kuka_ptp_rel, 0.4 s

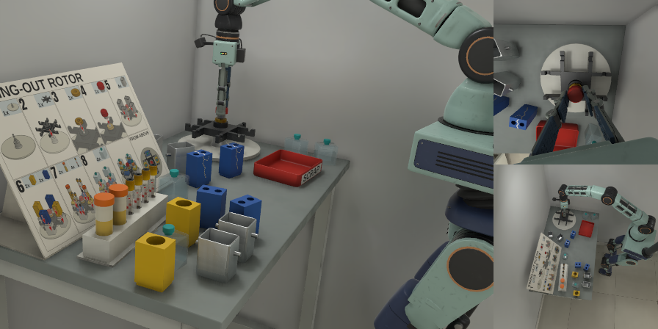R joints 0 62 0 51 0 67 -30, 699 -1 129, 0 0 -100, 50 -87 0, 34. Torso joints 398. Base. Camera -206 1130 468, 55 -77 -33, -79 -60 9

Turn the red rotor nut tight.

PTP_REL {A1 -3.55, A2 0.42, A3 -8.62, A4 -0.20, A5 8.26, A6 0.32, A7 45.25}
GRIP(24.3)
